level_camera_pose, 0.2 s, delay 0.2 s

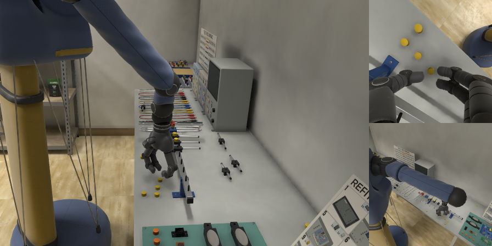R -57 639 1097, -1 100 0, -70 0 72, 25, tips 0 -25 158, 15 23 160, -15 23 160. Base. Camera 676, 2 37 93, 100 -6 0
R486660524499600500430500572025t500500500i500500500m500500500 B500500500

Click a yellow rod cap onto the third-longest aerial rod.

R486662524499600500432500573026
